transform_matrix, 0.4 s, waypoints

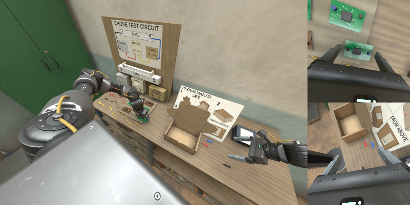R 536 -159 197, 3 64 -77, 100 -4 0, 110. L 466 440 41, 22 2 -97, 13 -99 0, 103. Base. Camera 114 50 751, 55 43 -72, 62 -79 0
right matrix: 0.034 0.999 0.025 0.536 0.766 -0.043 0.641 -0.159 0.642 -0.003 -0.767 0.197; gripper: 0.110
left matrix: 0.967 0.127 0.221 0.466 0.124 -0.992 0.025 0.440 0.222 0.003 -0.975 0.041; gripper: 0.103
base: 0.000 0.000 0.000

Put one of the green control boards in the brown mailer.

right matrix: 0.034 0.999 0.025 0.536 0.766 -0.043 0.642 -0.159 0.642 -0.002 -0.767 0.198
left matrix: 0.966 0.127 0.224 0.466 0.124 -0.992 0.025 0.440 0.225 0.003 -0.974 0.027
